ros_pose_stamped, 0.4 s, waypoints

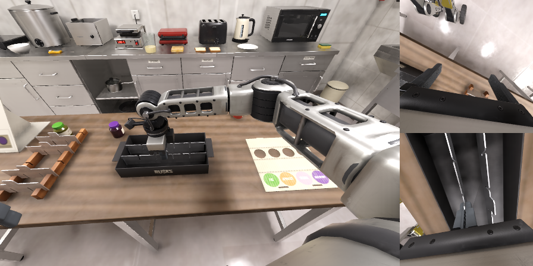R 466 -23 911, 0 -1 -100, 96 -30 0, 1. L 300 301 1059, 0 0 -100, 0 100 0, 110. Base. Head -20 44. Camera 117 -28 1336, 67 -25 -70, -34 -94 0
right_pose: {position: {x: 0.4664, y: -0.0227, z: 0.9109}, orientation: {x: 0.805, y: 0.593, z: 0.000, w: 0.003}}
right_gripper: {position: 0.0015}
left_pose: {position: {x: 0.2997, y: 0.3007, z: 1.0595}, orientation: {x: -0.001, y: 1.000, z: 0.000, w: 0.000}}
left_gripper: {position: 0.1100}
base: {forward: 0.0000, left: 0.0000, turn_left: 0.000}
head: {pan: -0.352, tilt: 0.770}

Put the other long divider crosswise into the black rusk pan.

right_pose: {position: {x: 0.4663, y: -0.0224, z: 0.9118}, orientation: {x: 0.805, y: 0.593, z: 0.000, w: 0.003}}
right_gripper: {position: 0.0155}
left_pose: {position: {x: 0.2999, y: 0.3008, z: 1.0594}, orientation: {x: -0.001, y: 1.000, z: 0.000, w: 0.000}}
base: {forward: -0.0001, left: 0.0000, turn_left: 0.000}
